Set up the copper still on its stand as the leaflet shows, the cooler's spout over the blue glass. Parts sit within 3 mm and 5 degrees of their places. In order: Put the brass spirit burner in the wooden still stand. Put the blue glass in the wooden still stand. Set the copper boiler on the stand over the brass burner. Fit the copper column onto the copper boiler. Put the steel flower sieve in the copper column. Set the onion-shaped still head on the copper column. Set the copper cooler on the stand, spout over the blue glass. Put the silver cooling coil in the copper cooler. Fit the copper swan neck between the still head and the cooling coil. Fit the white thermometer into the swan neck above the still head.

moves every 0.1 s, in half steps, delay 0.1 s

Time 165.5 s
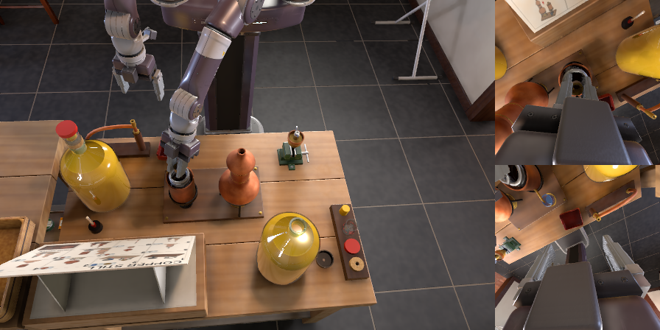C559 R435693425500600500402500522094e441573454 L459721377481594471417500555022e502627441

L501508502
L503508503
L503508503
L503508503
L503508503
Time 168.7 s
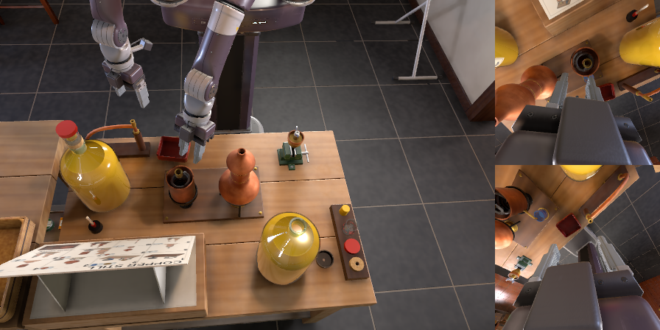C559 R424702426501600500416500554075e432580449 L475706385485596475414500551040e511603445

R464526506498534501500 L588460552509488495500
R464528506498534501490 L588460552509488495504
R465528508500534500500 L588460552509486495500
R465528508500534500491 L588462552509486495504
R464528506500532503500 L588462552509484495500
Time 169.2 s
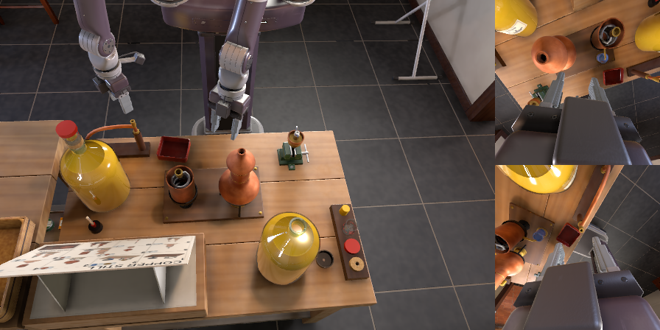C559 R414709427501600500435500576056e424586447 L496697398490597479409500541049e521589452

R464530506500532503500 L588462552509484495504
R464530506498534501500 L588462552509482495500
R465532505498534501500 L588464552507480497503
R467536506501532502500 L590466551507478497500
R467538506501532502500 L591470552510476497500
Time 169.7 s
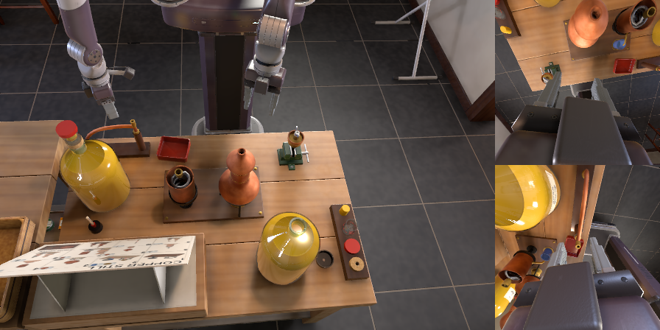C559 R404719428500600500463500593047e415594445 L519687411495599485403499526060e533576462

R471536506498530501500 L593474551510474497500
R478536505498526501500 L594478550509470498500
R487534503498520501500 L596482548509468498500
R494528502498512501500 L595486547509466498500
R500520503 L593490545509466498500
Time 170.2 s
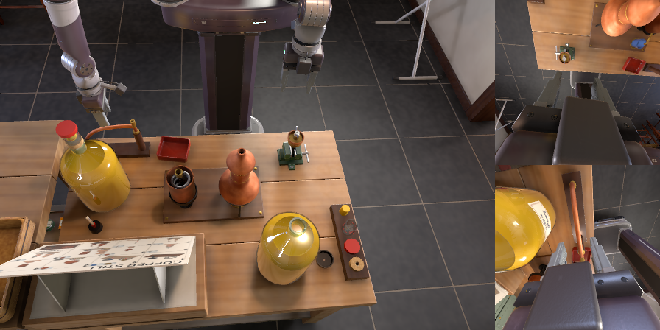C559 R396730429500600500489500599047e408605443 L544680424499600492400499500060e545568473

R503510503501502502500 L588494542509466498500
R501502502 L578498539507468499500
R501500502 L571498533506472501500
L555498527504476499500
L540498521504482499500
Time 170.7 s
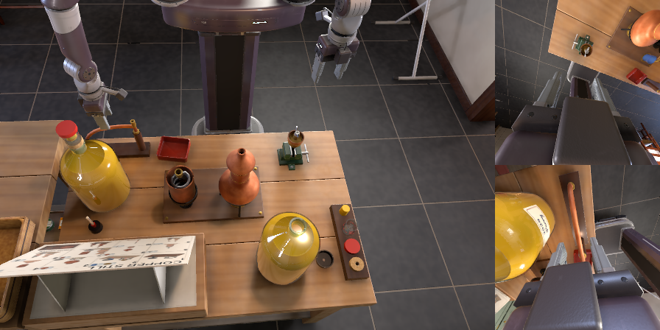C559 R396733429500600500492500600047e407608442 L568679435499600498405499467060e555567477

L527500514503490497500
L515500509502494499500
L507498505
L504498502
hold
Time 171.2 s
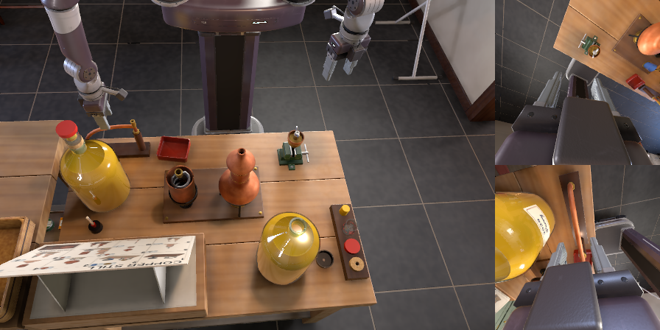C559 R396733429500600500492500600047e407608442 L573679438500600500408500460060e556567478

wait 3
L500500503
R504498502
L500500503
hold
hold
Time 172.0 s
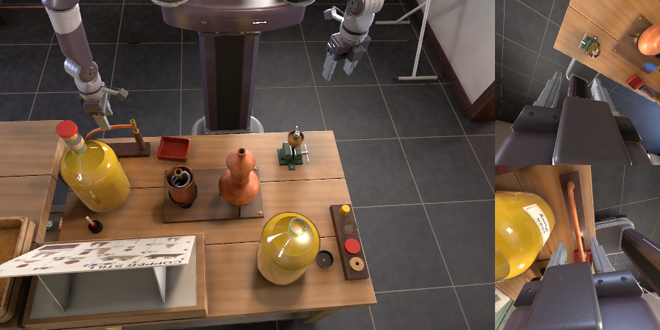C559 R397733429500600500492500600047e408608442 L573679438500600500408500460060e556567477

R500516503
R498534504499500498500
R498542504
R500540503
R500530503
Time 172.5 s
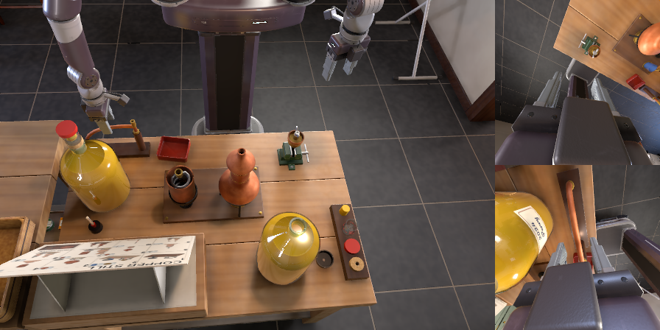C559 R396742429501600500492500600047e405616441 L573679438500600500408500460060e556567477

R500520503
R503510503
hold
R501498502
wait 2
R501498502500500500460
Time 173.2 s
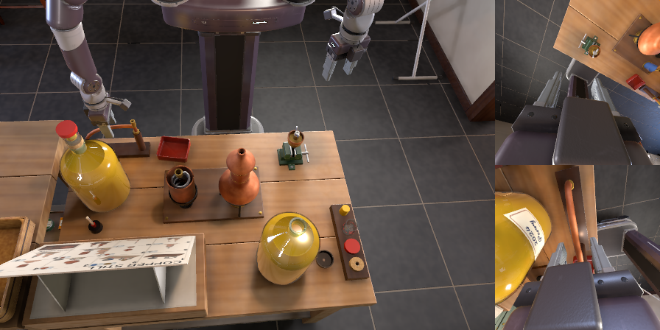C559 R396745429500600500492500600047e405619440 L573679438500600500408500460060e556567477

hold
hold
hold
hold
hold
R500470503
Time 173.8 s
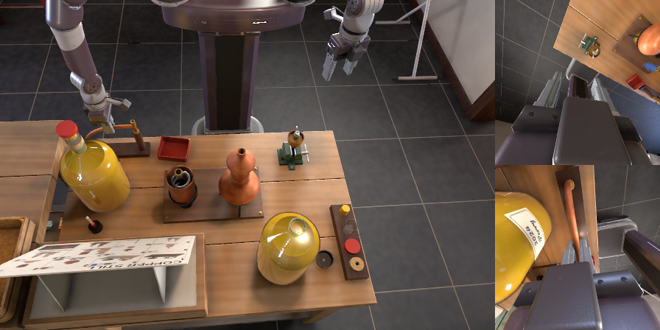C559 R396745429500600500491500600011e405619440 L573679438500600500408500460060e556567477

R506440501498504501500
R527424489500512500500
R551422477500518500500
R568428466500518500500
R577438458500516500500
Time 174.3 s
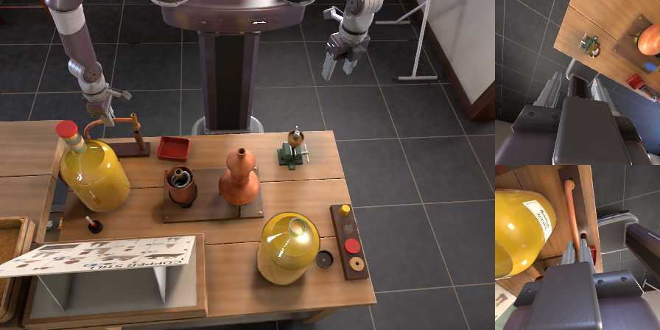C559 R403728426500600499501501600011e415602440 L573679438500600500408500460060e556567477

R583444456502516499500
R583448456500514500500
R586448456499514498500
R586448456499514498500
R584450455499516498500
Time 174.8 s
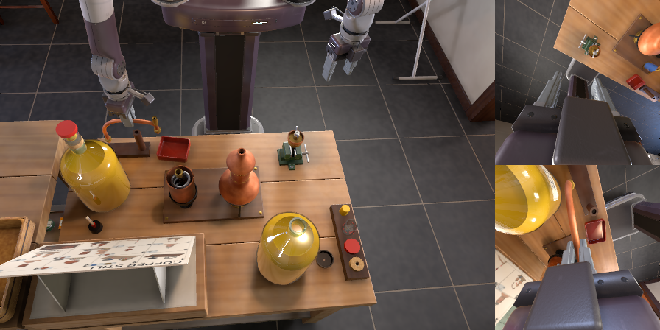C559 R424715415499600500514500599011e432592438 L573679438500600500408500460060e556567477

R584450455499516498500
R584448455
R584450455500500500500
R584450455500488500500
R586448453499480498500
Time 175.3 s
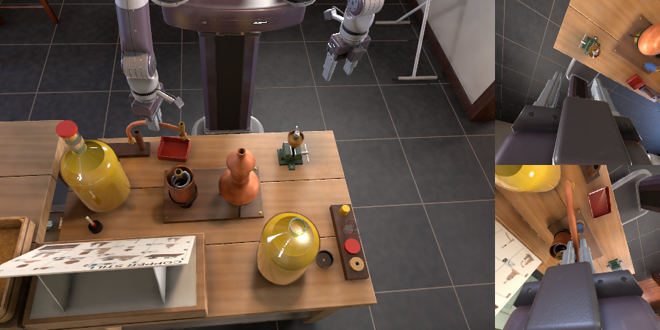C559 R447702402499600500524500597011e449585439 L573679438500600500408500460060e556567478

R584448455500478497500
R584450455500478497500
R584452455499478498500
R584454455500480500500
R581464457500482500500
